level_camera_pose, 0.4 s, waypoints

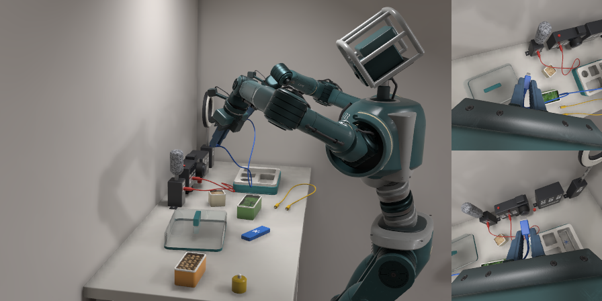R 74 392 2025, -60 79 17, 28 1 96, 15. L -21 406 1705, -40 85 33, 64 0 77, 12. Base. Camera 666, 1 25 97, 100 -2 0
R519598756440579517528501596015 L495602676460585533564500577012 B500500500

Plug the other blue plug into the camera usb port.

R516605778442581511521501598000 L501606713461583539570499571000
